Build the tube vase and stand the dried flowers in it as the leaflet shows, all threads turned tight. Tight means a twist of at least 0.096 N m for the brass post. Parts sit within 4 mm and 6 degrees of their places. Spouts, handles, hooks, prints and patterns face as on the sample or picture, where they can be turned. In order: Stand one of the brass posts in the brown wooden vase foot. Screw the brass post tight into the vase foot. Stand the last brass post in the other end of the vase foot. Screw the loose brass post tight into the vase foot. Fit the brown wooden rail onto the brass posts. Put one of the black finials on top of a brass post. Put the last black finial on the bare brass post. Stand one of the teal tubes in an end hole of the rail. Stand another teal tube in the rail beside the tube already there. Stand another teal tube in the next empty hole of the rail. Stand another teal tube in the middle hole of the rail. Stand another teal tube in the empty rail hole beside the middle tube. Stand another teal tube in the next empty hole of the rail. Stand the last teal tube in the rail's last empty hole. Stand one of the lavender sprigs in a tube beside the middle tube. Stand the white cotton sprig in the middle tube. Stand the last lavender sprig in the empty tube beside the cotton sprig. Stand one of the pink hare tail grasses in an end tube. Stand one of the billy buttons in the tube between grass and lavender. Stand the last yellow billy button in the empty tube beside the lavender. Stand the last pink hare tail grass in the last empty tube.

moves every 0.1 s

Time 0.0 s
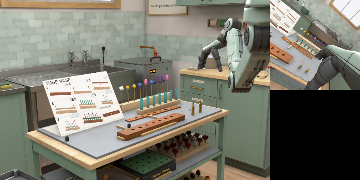C513 R603572703500600500436500576115t519487648i527625649m505626650r484626645e620577625

hold
B501500498
B502500493
B504500485
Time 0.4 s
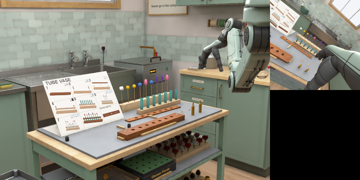C513 R604572704500600500436500577115t519487648i527625649m505626650r484626645e621577625

B506500477
B509500470
R501500500 B511500463
R501500501 B512500457
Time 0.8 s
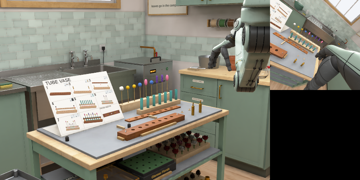C513 R618572708500600500443500582115t519487648i527625649m505626650r484626645e627577628

B514499452
R501500500 B515499447
B516499444
B518499441
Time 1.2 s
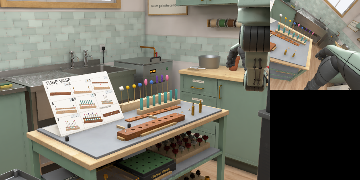C513 R648572712500600500459500591115t519487648i527625649m505626650r484626645e640577632

R500500499 B519499437
B519499435
R501500500 B519499434
B519499434
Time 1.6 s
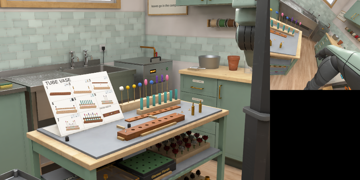C513 R680572710500600500479500598115t519487648i527625649m505626650r484626645e656577633

B519499434
B518499436
B518499438
B517499442
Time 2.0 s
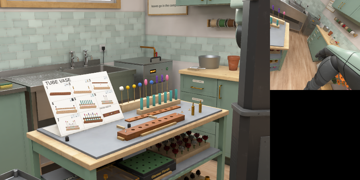C513 R707572704500600500496500600115t519487648i527625649m505626650r484626645e672577631

B516499446
R499500500 B514499450
B513499456
B511499462
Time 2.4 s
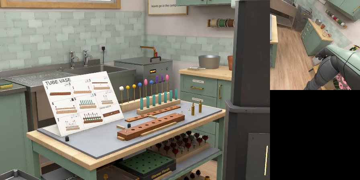C513 R732572693500600500513500599115t519487648i527625649m505626650r484626645e684577628

B510499468
B508499475
R499500501 B505499482
R498499501 B503500489
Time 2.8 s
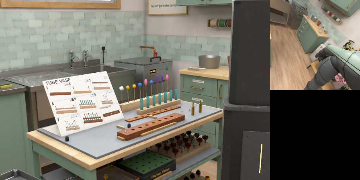C513 R742572687500600500520500598115t519487648i527625649m505626650r484626645e690577625

R498499500 B502500497
B509500507
B522500519
B535501532
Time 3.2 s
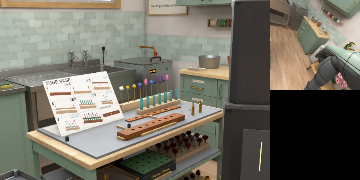C513 R739571696500600501517499598115t519487648i527625649m505626650r484626645e690577631

R499503507 B544501541
R498502506 B548502543
B547502542
B540501535
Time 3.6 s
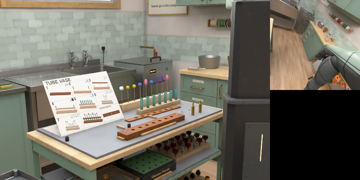C513 R723572734500600500504500600115t519487648i527625649m505626650r484626645e683577661

B529501524
B515500514
R502498495
hold
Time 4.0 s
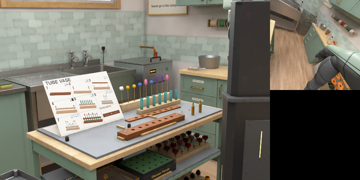C513 R718572743500600500501500600115t519487648i527625649m505626650r484626645e680577672

hold
hold
hold
R499501502
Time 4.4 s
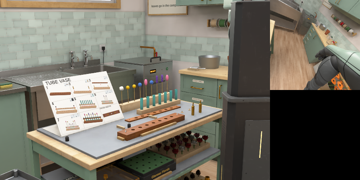C513 R719572742500600500501500600115t519487648i527625649m505626650r484626645e680577671

hold
hold
hold
hold
